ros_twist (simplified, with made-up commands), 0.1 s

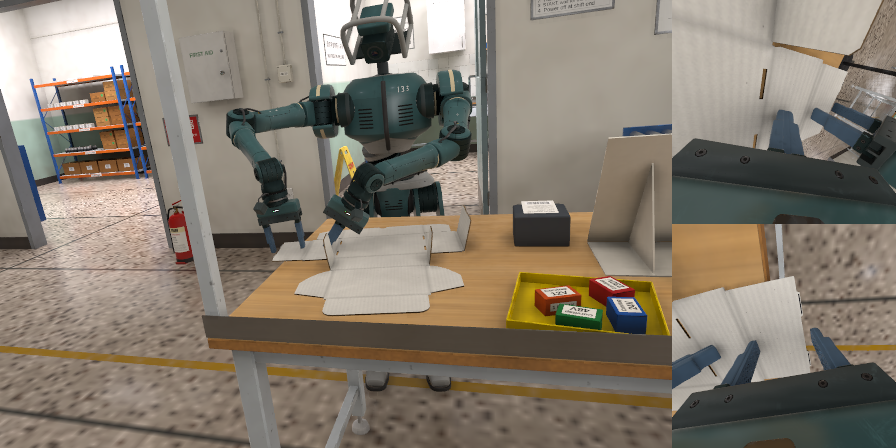R 523 -278 17, 0 10 -99, 0 -99 -10, 72. L 525 -165 17, 0 -60 -80, 0 -80 60, 0. Base. Camera 1680 50 414, -95 -15 -28, -13 99 -11

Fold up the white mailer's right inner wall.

right_twist: {linear: {x: 0.000, y: 0.003, z: -0.004}, angular: {x: 0.00, y: 0.00, z: 0.00}}
right_gripper: {position: 0.072}
left_twist: {linear: {x: -0.003, y: -0.005, z: -0.009}, angular: {x: 0.00, y: 0.00, z: 0.00}}
left_gripper: {position: 0.000}
cmd_vel: {linear: {x: 0.000, y: 0.000}, angular: {z: 0.00}}
